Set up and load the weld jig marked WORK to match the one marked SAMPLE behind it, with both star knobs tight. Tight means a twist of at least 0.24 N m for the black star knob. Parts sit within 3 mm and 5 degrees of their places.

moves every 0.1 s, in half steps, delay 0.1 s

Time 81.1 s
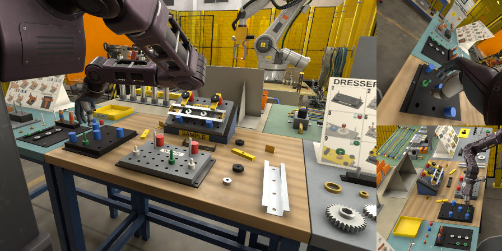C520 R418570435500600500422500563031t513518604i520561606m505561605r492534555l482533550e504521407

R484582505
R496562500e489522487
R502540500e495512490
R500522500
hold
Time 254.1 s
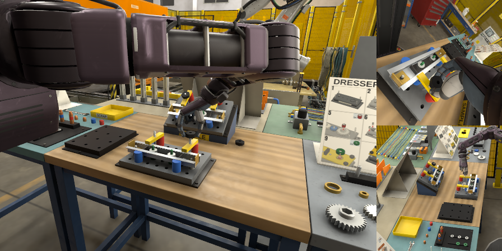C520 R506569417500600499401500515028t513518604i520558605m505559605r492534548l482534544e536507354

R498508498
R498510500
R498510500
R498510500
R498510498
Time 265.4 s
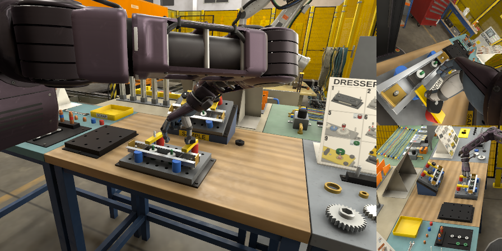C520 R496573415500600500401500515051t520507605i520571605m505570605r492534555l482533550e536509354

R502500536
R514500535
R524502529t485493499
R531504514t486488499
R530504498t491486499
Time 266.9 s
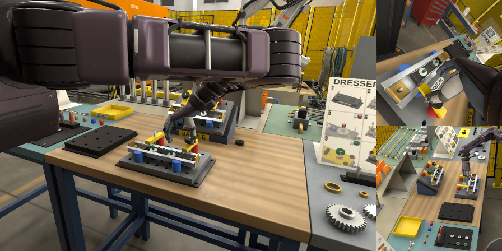C520 R498573414500600500401500515052t518505605i520571605m505570605r492534555l482533550e536509353

R489498527t495503500e491496527
R498500532t493500500e491506523
R508500532t491496500e491508523
R518502527t489493500e493504518
R525502517t490490500e498502504
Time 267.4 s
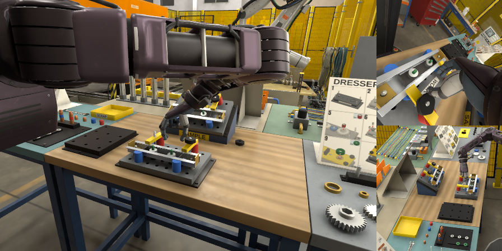C520 R495573420500600500401500515040t518518604i520571605m505570605r492534555l482533550e534509359

R528502504t493487500
R528502490t497485500
R521500479t501486500
R510500471t504488500
R500498468t507493500
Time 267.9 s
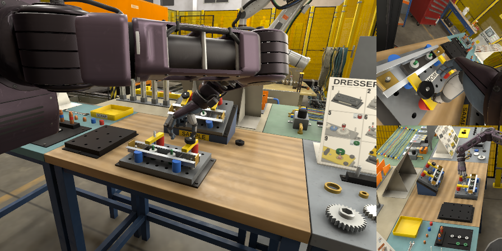C520 R501573421500600500401500515051t505507603i520571605m505570605r492534555l482533550e535509358

R490498468t508498501
R480498473t508502501
R473500481t507505501
R472500494t505508501
R472500506t502509501
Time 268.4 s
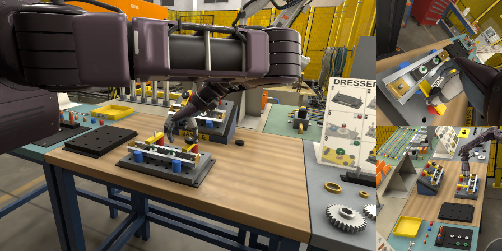C520 R499573414500600500401500515059t514499604i520571605m505570605r492534555l482533550e537509353

R477498517t499509500
R481498527t497511500
R492498533t494509500
R502498536t490508500e490498529
R514500533t487504500e491496523
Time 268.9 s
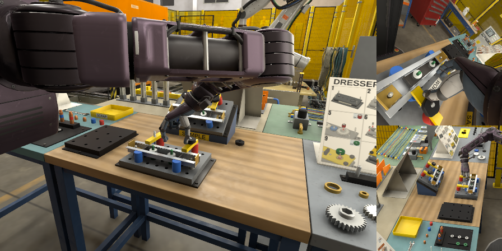C520 R495573417500600499401500515049t525509604i520571605m505570605r492534555l482533550e535509357

R524502527t484498500
R529506512t487492500
R528500504t491488500
R520492507t496487500
R512482507t501490500
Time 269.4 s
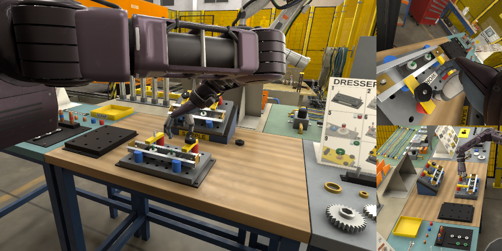C520 R499573422500600500401500515044t506514604i520571605m505570605r492534555l482533550e534509360

R510478499t505497501
R513480485t506501501
R517488473t505502501
R516500469
R515512475
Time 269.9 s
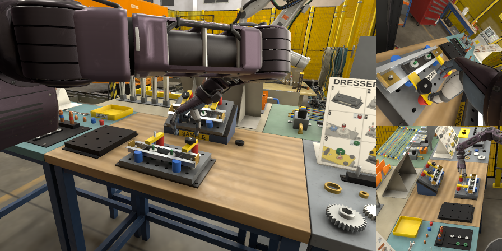C520 R503569421500600500401500515051t511507604i520571605m505570605r492534555l482533550e535508357

R509522483
R504524492
R500520496
hold
hold
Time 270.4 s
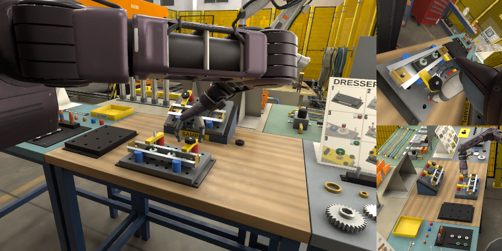C520 R506574417500600500401500515050t512508605i520571605m505570605r492534555l482533550e536510354

hold
Rt500504500i500495500m500495500
hold
Rt500504500i500495500m500495500
Rt500504500i500495500m500495500
Rt500504500i500495500m500495500
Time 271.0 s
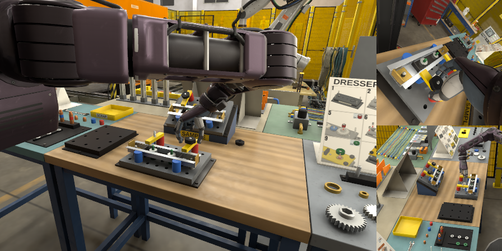C520 R506574417500600500401500515042t512511605i520566605m505566606r492534555l482533550e536510354

Rt500504500i500495500m500495500
Rt500505500i500494500m500494500
Rt500505500i500494500m500494500
Rt500500499i500494500m500499500
Rt501515497i499493498m500493497r500500499
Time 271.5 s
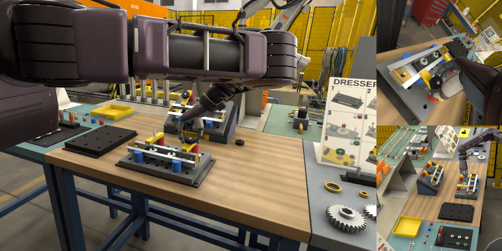C520 R506574417500600500401500515030t513516605i520558606m505559606r492534555l482533550e536510354

Rt503531489i498486495m500486493r500500498l500500498
Rt505544480i497479492m499479490r500500497l501500498
R498498500500502500500t505542480
R498498500500522500500t505542480i497478491m500478490r500500498l501501498
R498498500500546500500r500500498e510490467
R498500498500572498500r500500498l500500498
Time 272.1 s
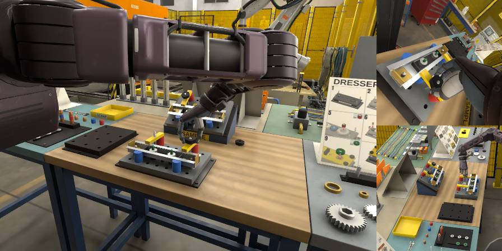C520 R506574417500600500402500519026t513518604i522557605m505557605r492534552l483533547e536510353

R498500496500588498500
R500500498502592498500t510542479i493481492m493477489r500500498l500500498
R500500500502588500500
R500500500500582500500t517541480m493475488r500500498l500501498
R500500500500580500500t519541479r500501498
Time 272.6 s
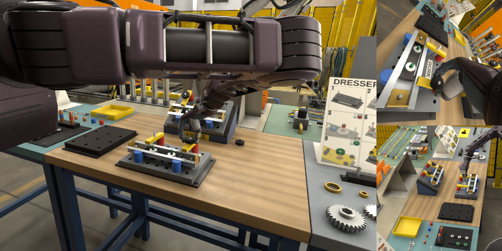C520 R506574417501600500435501576024t504520603i523554605m511559605r492534550l482533545e539506342

R500500500500578500500
R500500500500584500500
R502500500500594498500t520541479i495480492r499501499l500501499
R502498500502588498500
R502498500504568498500t521541478
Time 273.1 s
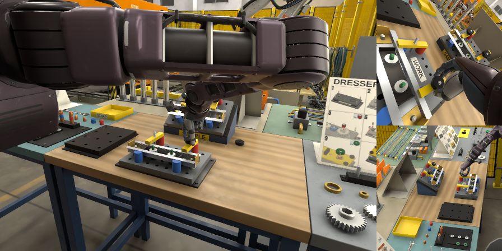C520 R505574417500600499496501600024t504520603i522555605m506559605r492535548l482534543e539507339

R498500498500482500500
hold
R500498498498472500500
Rt518541478i495478490r500501500
hold
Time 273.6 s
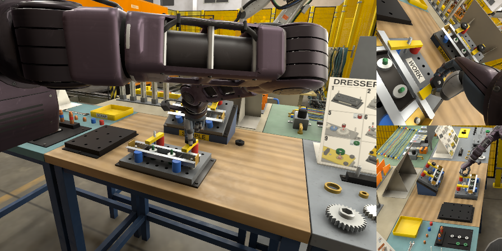C520 R506574417499600500502500600025t509520604i522556605m505559606r491535547l482535542e539508339

Rt512529489i498484494m499483493
Rt494505499i504495499m501496499r500499500
Rt485473509i505506502m501505501
Rt487469510i503510502m501509501
Rt486465509i502511501m500510501r500500501l500500501
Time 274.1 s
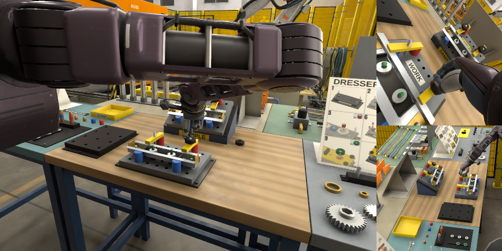C520 R504574418499600500502500600000t524544595i520552604m505557605r492535547l482535542e539508340

Rt487458507i500512500m500509500r500500503l501498502
Rt485456505i499508500m500505500r500499503l500498504
Rt483465499r500499505l500499503
Rt497499500l500500505
Rt503512501m501500500
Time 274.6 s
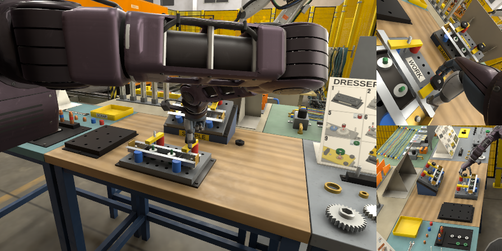C520 R506574416499600499503501600058t509497603i520567605m505568605r492534551l482533546e539508339

Rt505515502r500500502
Rr500500502
Rt501504500
R498500500r500500501
hold
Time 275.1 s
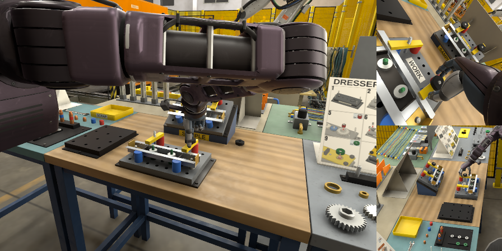C520 R506574417500600499503501600045t512510605i520568605m506568605r492534555l482533550e539508339

hold
R498492500
R500476502
R511458509500502500500
R534454528500506500500
R561464547500512500500
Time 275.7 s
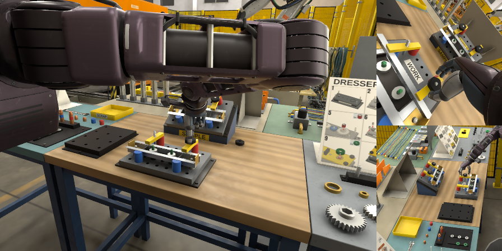C520 R506570417500600499503501600044t512511605i520568605m506568605r492534555l482533550e539507339

R582488562500514500500
R592510569500516498500
R594524571500516498500e493498552
R594528571502518498500e489502559
R596528571502518498500e484510567
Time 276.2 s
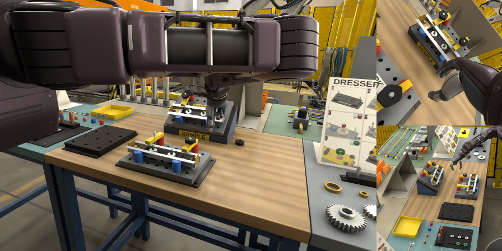C520 R525568431499600498514502599044t512511605i520568605m506568605r492534555l482533550e538505346

R594532569502518498500e480520567
R592532569502516498500
R584536563502514498500
R563540549502512498500
R542544532
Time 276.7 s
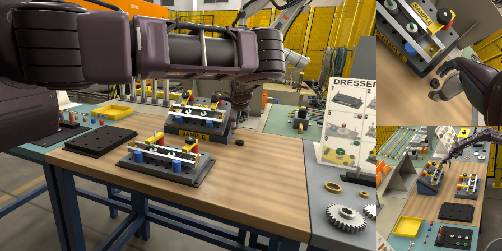C520 R548576448499600499528501596044t512511605i520568605m506568605r492534555l482533550e533510363

R521538515500504496500
R508524506
R500512500500502498500
hold
R498500498
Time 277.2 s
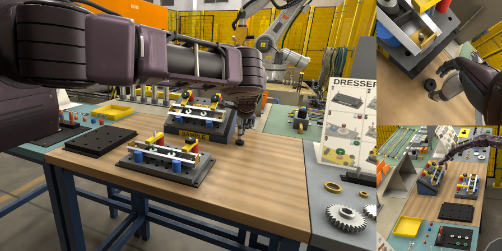C520 R554584452500600499531501595044t512511605i520568605m506568605r492534555l482533550e528517370

hold
hold
R498504498502506500500
R496510500502512500500
R496520500502516500500
R496528500502514498500
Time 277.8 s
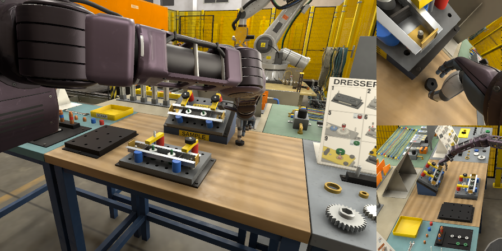C520 R554585452500600500536500593044t512511605i520568605m506568605r492534555l482533550e528517370

R498530500502510498500
R498522500
R498512500500502500500
hold
hold
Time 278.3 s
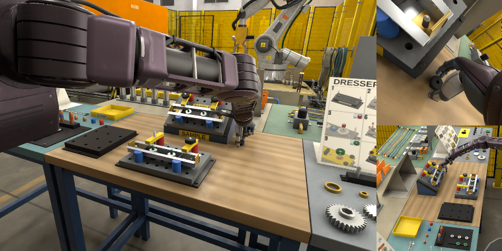C520 R554591453500600500542499591044t512511605i520568605m506568605r492534555l482533550e526520372

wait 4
R498496498
hold
hold
hold
Rt500505500i500495500m500495500
hold
Rt500505500i500495500m500495500
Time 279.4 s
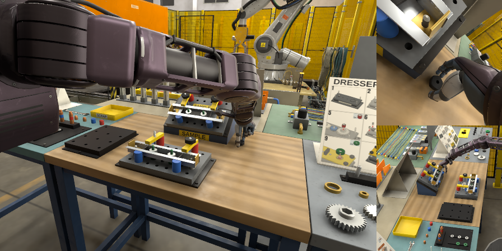C520 R554591453500600500542499591042t512512605i520567605m506566605r492534555l482533550e526520372

Rt500504500i500494500m500495500
Rt500504500i500494500m500495500
Rt500504500i500494500m500494500
Rt500502499i499498499m500499499
Rt501511498i499495499m499496498r500500499l500500499
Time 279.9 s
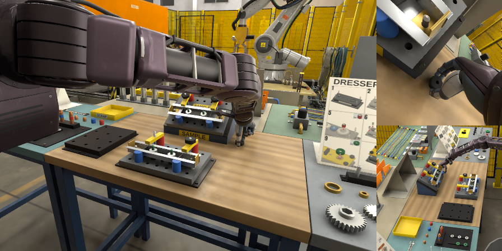C520 R554591453500600500542499591030t512516605i521559606m506559606r492534555l482533550e526520372

Rt502520495i499492498m499493497r500500497l500500498
Rt502523494i499490497m499491497l501500498
R496492498t502521494i498489497m500491497r500500498l501500498
R496474498i498488497m500490497r500500498l501501498
R494448496500498500500r500500498l500500498e515464487
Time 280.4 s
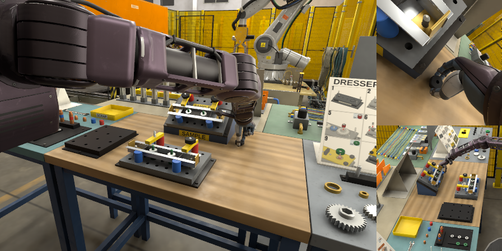C520 R554591452500600500542499591028t512519604i520559605m505559605r492534552l482533547e527520372

R488420495500494500500r500500498l500500498e521444479
R476402493500486500500
R457394488500474500500r500500498l500500498
R441400483500460500500
R423414476500448500500
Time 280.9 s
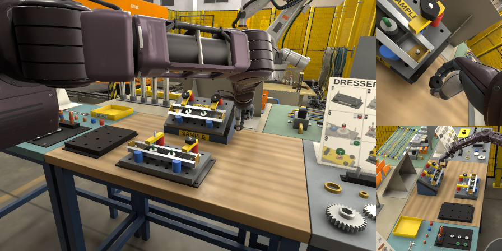C520 R550572452501600501534499594028t512519604i520559605m505559605r492534550l482534545e531508366

R410432475498442502500
R404450473498436502500r500501499l500501499
R402466473500436502500
R402478471500434502500e505498484
R402488471500434500500e502500496
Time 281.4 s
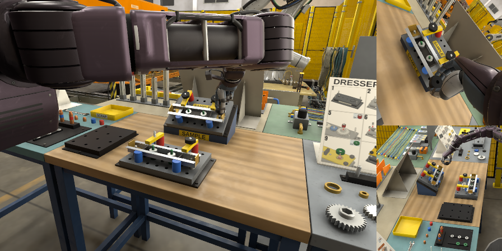C520 R531557446500600501487499599028t512519604i520559605m505559605r492534548l482534543e535503357

R402494473498434500500r499501499
R402498473498436502500
R402502473500434502500
R402504471500434502500
R402502473500434502500
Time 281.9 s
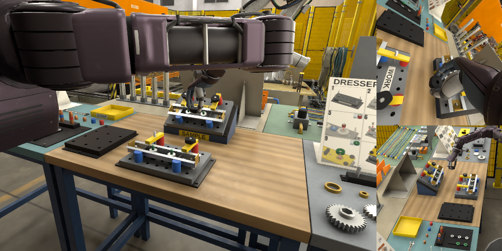C520 R508556439500600501438499579028t512519604i520559605m505559605r491535547l482535543e535504357

R402504473498436502500e486508535
R404506473498436502500e482506541
R408516473498438500500
R419530477500446500500
R435540482500458502500
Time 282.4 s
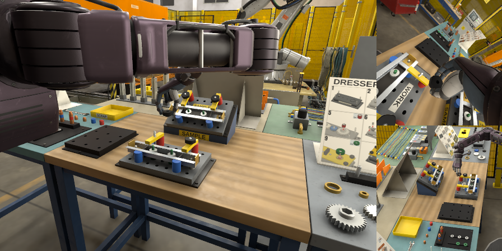C520 R485557433499600500407499536028t512519604i520559605m505559605r491535547l482535543e531506366

R459542488500474502500
R480536493500488500500
R492526496500496500500
R498516498
hold
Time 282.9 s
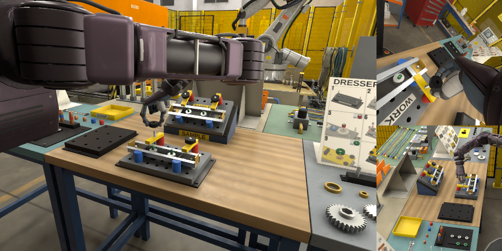C520 R476566431499600500401499515028t512519604i520559605m505559605r491535547l482535543e528512371

hold
Rt501521495r500501500
hold
hold
R498500496
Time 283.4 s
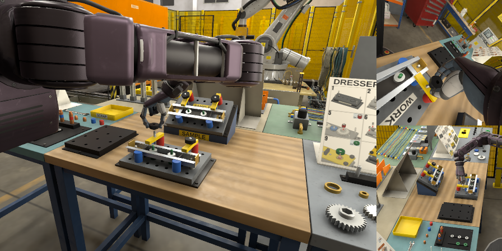C520 R476567431498600500401498515028t512518604i520559605m505559605r491536547l482535543e528513371

R500502494500500498500
R500502494
R500502496
R498502498
R498504498
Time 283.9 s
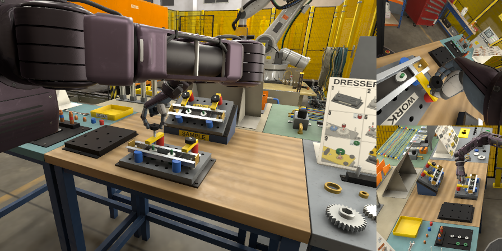C520 R477568430499600500401499515028t511518605i520559605m505559605r491536547l482535543e529513371

R496506498
R496506498
R496508498
R498510500
R498510500
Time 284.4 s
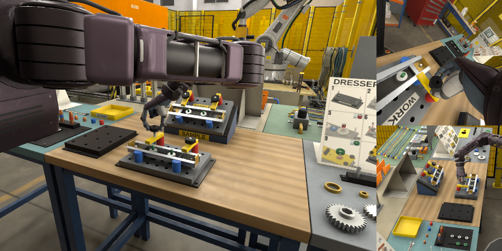C520 R477569430499600500401499515028t511518605i520559605m505558605r491536547l482535543e529514371

R498510500
R498510498
R498510498
R498508498
Rt503521494
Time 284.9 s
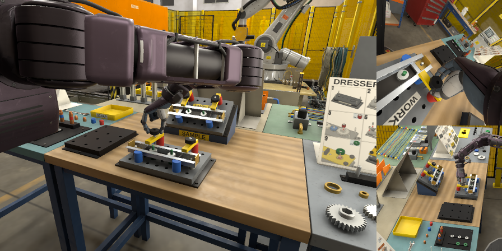C520 R477572430499600500401499515028t511518605i520559605m505558605r491536547l482535543e528515371

hold
hold
R490502501500500498500t502514497i499492498m500494498
R484502501t500503500i500498500m500498500e495492510
R478502501t500499500i500502500m500502500
R476500501t500499499i500505500m500505500
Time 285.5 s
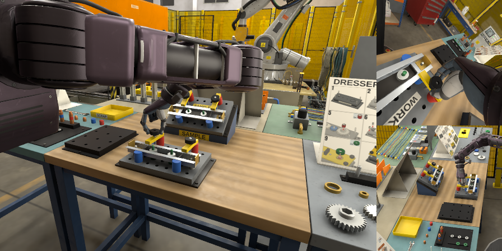C520 R476572430500600500401500515029t511516605i520557605m505557605r491536547l482535543e528515371

R476502495t500498499i500508500m500508500r500500501l500500501
R477500491t501497499i500511500m500511500l500500502
R479500485t502501500r500498505l500499502
R479500483t504504500r500499503l501498505
R473500483t505507500r500498504l500499503
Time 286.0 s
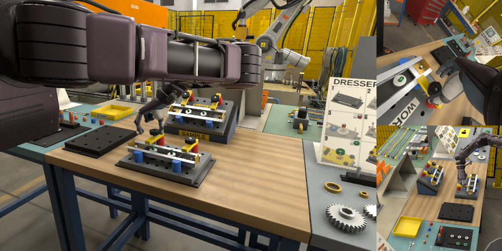C520 R473573429500600500401500515054t509502604i520569605m505569605r491535549l481534545e527514372

R469500490t504509500r500498503l500500503
R468500502t501510500r500499503
R473500514t499510500
R479498523t496510500l501500501
R488498531t493508500r500501501
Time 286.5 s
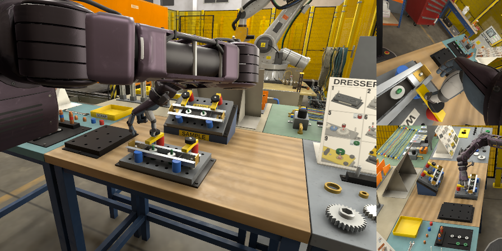C520 R467573427500600500401500515052t519506604i520570605m505570605r491533554l481533549e526514374

R500500534
R512502533t489500500
R521502525t488494500l500499501
R529502514t489489501
R528502500t493486501
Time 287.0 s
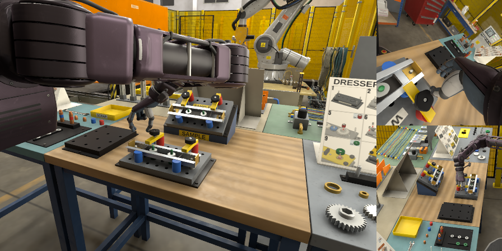C520 R467572434500600500401500515036t513521603i520570605m505570605r491534555l482533550e524515378

R525502487t498485501
R515500475t502488500
R504498470t505492500e517490477
R494498468t507496500
R484498471t508500500
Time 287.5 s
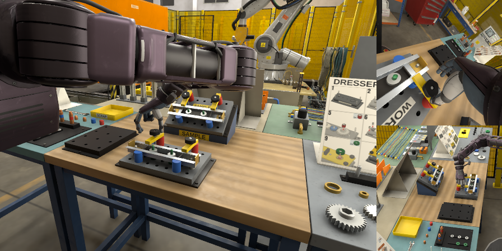C520 R473573431500600500401500515055t505502604i520570605m505570605r491534555l482532550e526515374

R477500477t508504501
R471500486t508506501
R468498500t505508501
R471498512t502510500
R477498523t499512500
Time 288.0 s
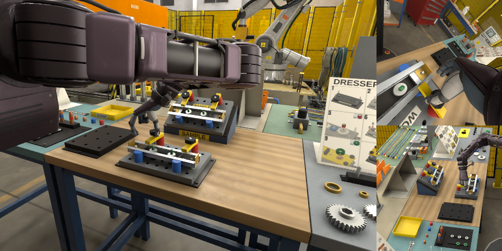C520 R469573427500600500401500515058t516499604i520570605m505570605r491534555l482532550e527514373

R488498531t495512500
R498500536t493509500
R510500535t489504500
R522502529t487498500
R529502516t487492501
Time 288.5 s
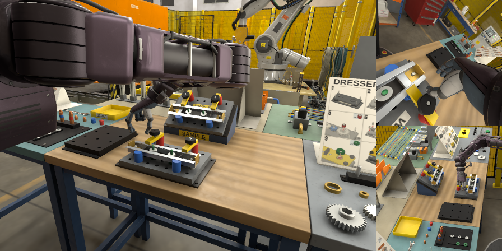C520 R466572432500600500401500516039t521519603i520570605m505570605r491534555l482532550e524515377

R530504502t490487501
R527504488t494484501
R519502477t500483501
R508500467t504486500e517494477
R496500466t507491500e517490477
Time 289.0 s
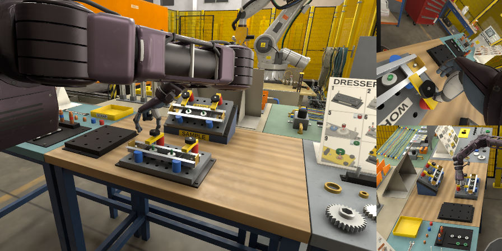C520 R472573433500600500401500515048t503510604i520570605m505570605r491534555l482532550e525516375

R486498469t510496501
R477498479t509502501
R471498488t508505501
R470500500t505507501
R473500512t502509500
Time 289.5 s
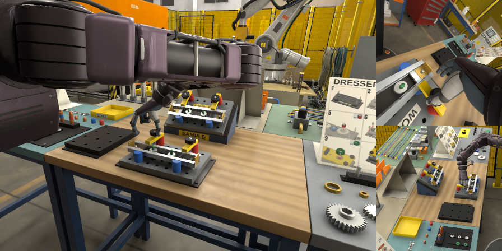C520 R470573427500600500401500515059t514498604i520570605m505570605r491534555l482532550e528514372

R479500523t499511500
R488500531t496512500
R498500534t494510500
R510500535t491506501
R522502531t489500501
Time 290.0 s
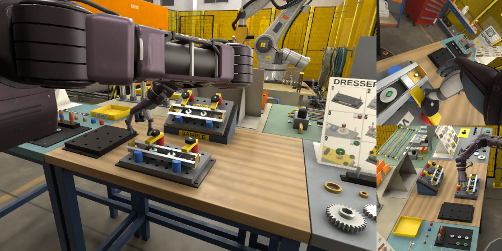C520 R466573430500600500401500516045t525512604i520570605m505570605r491534555l482532550e524515376

R529502520t487494501
R532504504t484488501
R530504490t487483501
R523504475t493480500
R510502467t500483500e517492477
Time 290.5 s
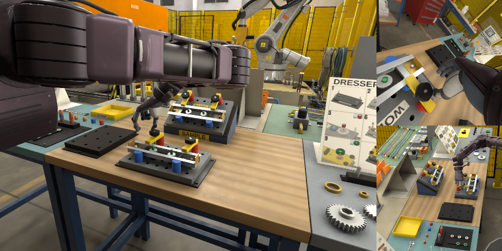C520 R471573434500600500401500515040t505518604i520570605m505570605r491534555l482532550e525516376

R498500466t505488500
R486498469t509494501
R479500477t510500501
R473500485t511503501
R470498500t509507501
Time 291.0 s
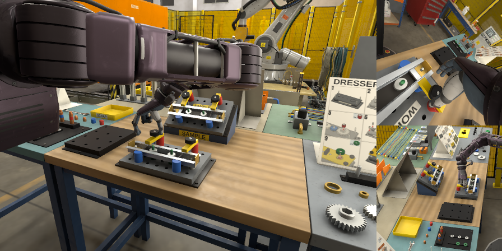C520 R471573427500600500401500515060t507498603i520570605m505570605r491534555l482532550e528514372

R471498512t505509500
R477498523t501510500
R486500531t496511500
R498500534t494509500
R508500536t491507500
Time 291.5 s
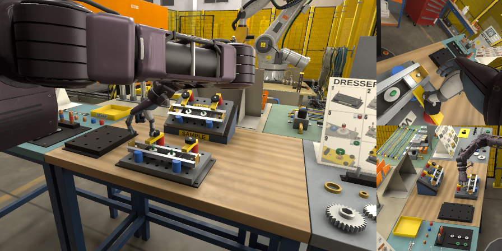C520 R466573429500600499401500516053t525505604i520570605m505570605r491534555l482532550e525515375

R520500531t487502501
R527502523t486495501
R525504511t485489501
Rt486484501
R508504500t491481501
